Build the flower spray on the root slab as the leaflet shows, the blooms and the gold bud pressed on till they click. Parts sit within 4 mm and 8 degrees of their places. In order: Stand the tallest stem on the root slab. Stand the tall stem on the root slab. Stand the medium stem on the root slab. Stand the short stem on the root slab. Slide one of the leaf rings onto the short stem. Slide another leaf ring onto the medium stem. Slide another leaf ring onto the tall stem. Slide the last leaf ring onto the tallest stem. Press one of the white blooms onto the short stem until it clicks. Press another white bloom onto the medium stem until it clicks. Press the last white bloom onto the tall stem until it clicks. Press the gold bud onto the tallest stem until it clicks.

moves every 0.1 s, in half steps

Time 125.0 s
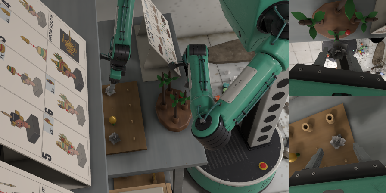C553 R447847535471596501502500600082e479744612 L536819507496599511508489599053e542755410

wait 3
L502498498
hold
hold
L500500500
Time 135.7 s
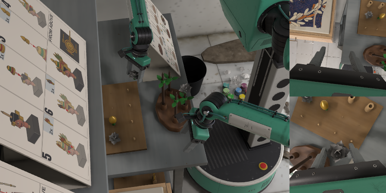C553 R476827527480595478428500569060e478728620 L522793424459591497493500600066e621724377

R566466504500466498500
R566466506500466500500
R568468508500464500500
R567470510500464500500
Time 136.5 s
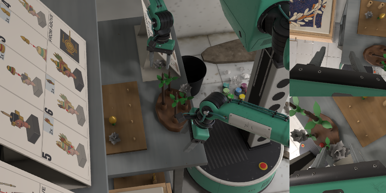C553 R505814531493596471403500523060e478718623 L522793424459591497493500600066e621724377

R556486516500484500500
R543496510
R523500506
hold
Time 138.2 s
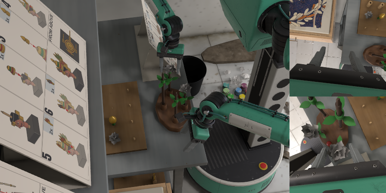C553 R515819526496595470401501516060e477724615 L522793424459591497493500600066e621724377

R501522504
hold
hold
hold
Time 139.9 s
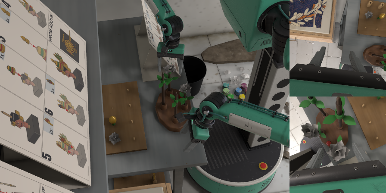C553 R515819527496596471401501516086e477724615 L522793424459591497493500600066e621724377

hold
hold
hold
R501476504500502500500
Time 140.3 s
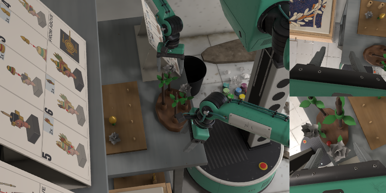C553 R515819527496596471401501517085e477724615 L522793424459591497493500600066e621724377

R499454504500506500500
R493446484498514502500
R483452460497524504500
R473464438498532502500
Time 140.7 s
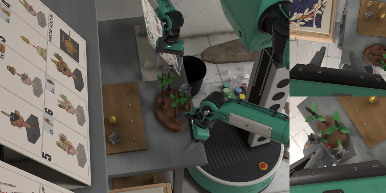C553 R512808521491595471404500530085e476718613 L522793424459591497493500600066e621724377

R463476424498536502500
R455488421497536504500
R453496422497536504500
R450504428497536504500
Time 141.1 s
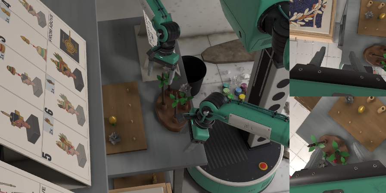C553 R502806503482595473416499555085e475720599 L522794423460591497493500600066e621724377

R446512429497536504497
R443520433497536506497
R442524437497536506500
R439530442497536504500
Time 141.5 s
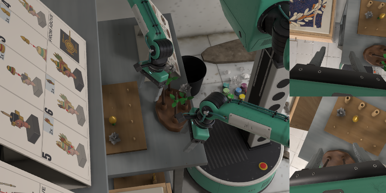C553 R489811488473594478435498576082e476726584 L522793424459591497493500600066e621724377

R439538446497536504500
R440542451497534506500
R439546454497534506500
R440552461495536503500
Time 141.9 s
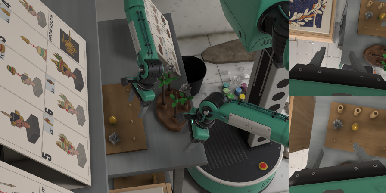C553 R476821477466593485457498590082e479735572 L522793424459591497493500600066e621724377

R441558467495536503500
R442564471497536506500
R445568476497534506500
R452572483497530504500e536550446
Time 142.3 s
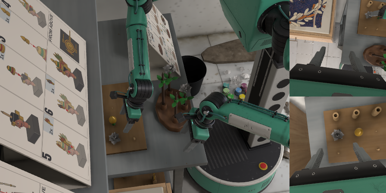C553 R463835470461592493483500598082e485746561 L522793424459591497493500600066e621724377

R459574491497524504500
R472560495499514504500
R484544501
R493522503
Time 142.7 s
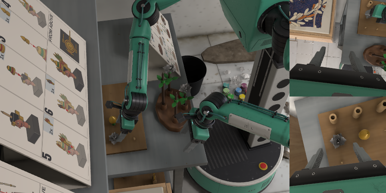C553 R458847468459591497492500600082e491755553 L522793423459591497493500600066e621724377

hold
hold
hold
R491520503500500500497
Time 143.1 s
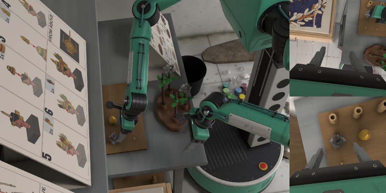C553 R457848468459591497491500600082e492755553 L522793424459591497493500600066e621724377

R479542502500500500494
R475554502
R475556502
R482548501
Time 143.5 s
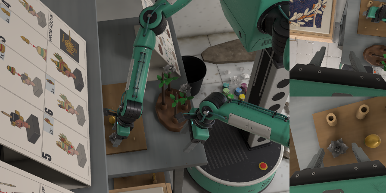C553 R452860468459591497492500600076e498763548 L522793424460591497493500600066e621724377

R487534502
R494516501
hold
hold
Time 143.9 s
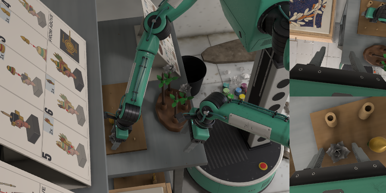C553 R450864467459591497492500600076e503767545 L522793424459591497493500600066e621724377

R501496504500500502460
R501496504500500500460
R502498502498500500460
R504498503498500500490
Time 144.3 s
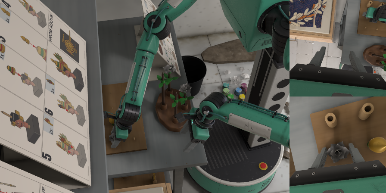C553 R450864467459591496492501600060e503767545 L522793424459591497493500600066e621724377

R504498503500500500490
R502498502500500500490
hold
hold
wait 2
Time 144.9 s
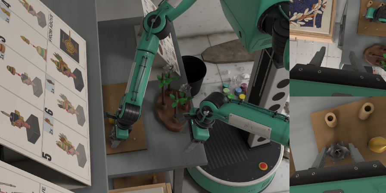C553 R450864467459591496492500600060e503767545 L522793424459591497493500600066e621724377

R502478502
R504456503500498500500
R510434502500488500500e456454529
R524422502500478500500e447442537
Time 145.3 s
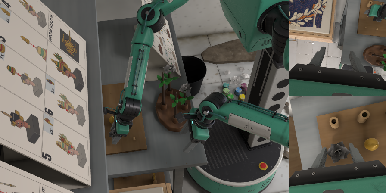C553 R452853467459591494485500599060e496761550 L522793424459591497493500600066e621724377

R540414503500474500500
R554412504500470498500
R564416507500468498500
R569420510500468500500
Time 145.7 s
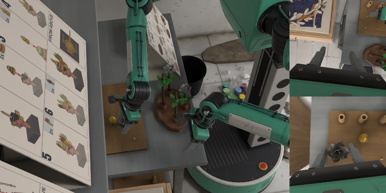C553 R464835468461591485463500593060e485748561 L522793424459591497493500600066e621724377

R573426513500470500500
R576430518500470498500e478450531
R577434522500468498500e481448529
R581436527500468500500
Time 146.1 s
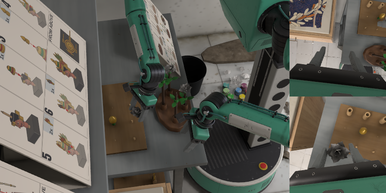C553 R480820472466591476443500582060e480736569 L522794424459591497493500600066e621724377

R584440531500468500500
R583442533500468498500
R583448537502470498500
R586452542502468500500
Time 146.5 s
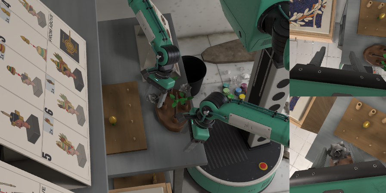C553 R498809480472591469425500567060e477727576 L522793424459591497493500600066e621724377

R587458548500468500500
R586464552500468498500
R580474555500472498500
R574482554500478500500
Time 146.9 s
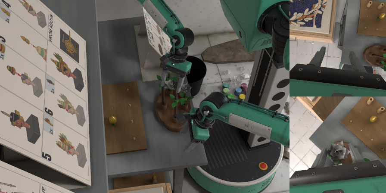C553 R516802491480591464413500549060e476721582 L522793424459591497493500600066e621724377

R557494545500488500500
R537504529
R520506514
hold
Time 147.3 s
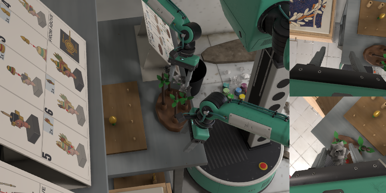C553 R522802496481591463411500546060e476722583 L522793424459591497493500600066e621724377

hold
R501498504
R500498500
R495502483
R488504467
